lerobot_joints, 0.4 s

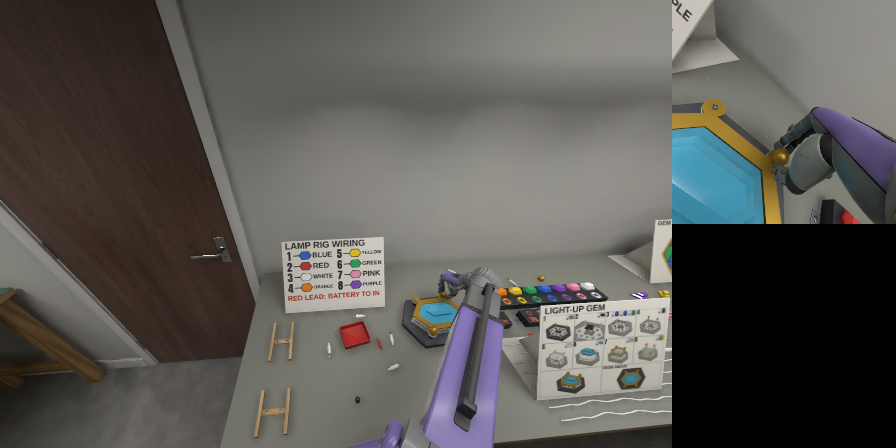R joints 49 83 88 31 -61 -58, 529 -411 938, -1 1 -100, 100 -2 -1, 17, tips 12 31 121, 24 62 123, 6 64 122, -8 30 72, -16 31 64. Torso joints 706. Base. Camera 42 151 1703, 80 -17 -57, -21 -98 0
{"j1.pos": 49.0, "j2.pos": 83.3, "j3.pos": 88.2, "j4.pos": 30.6, "j5.pos": -61.2, "j6.pos": -57.7, "grip.pos": 18, "thumb_x.pos": 12.3, "thumb_y.pos": 31.3, "thumb_z.pos": 121.1, "index_x.pos": 24.1, "index_y.pos": 62.1, "index_z.pos": 122.7, "middle_x.pos": 6.2, "middle_y.pos": 64.5, "middle_z.pos": 122.2, "ring_x.pos": -7.9, "ring_y.pos": 29.9, "ring_z.pos": 72.4, "little_x.pos": -16.5, "little_y.pos": 31.0, "little_z.pos": 63.5, "t1.pos": 705.9, "forward.pos": 0.0, "left.pos": 0.0, "turn_left.pos": 0.0}

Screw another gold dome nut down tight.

{"j1.pos": 39.8, "j2.pos": 82.8, "j3.pos": 45.0, "j4.pos": -9.8, "j5.pos": -47.1, "j6.pos": 15.9, "grip.pos": 2, "thumb_x.pos": 17.3, "thumb_y.pos": 45.1, "thumb_z.pos": 117.2, "index_x.pos": 22.4, "index_y.pos": 53.4, "index_z.pos": 120.8, "middle_x.pos": 6.0, "middle_y.pos": 56.6, "middle_z.pos": 119.4, "ring_x.pos": -7.9, "ring_y.pos": 28.2, "ring_z.pos": 66.2, "little_x.pos": -15.4, "little_y.pos": 30.0, "little_z.pos": 59.5, "t1.pos": 705.9, "forward.pos": -0.1, "left.pos": 0.1, "turn_left.pos": 0.0}
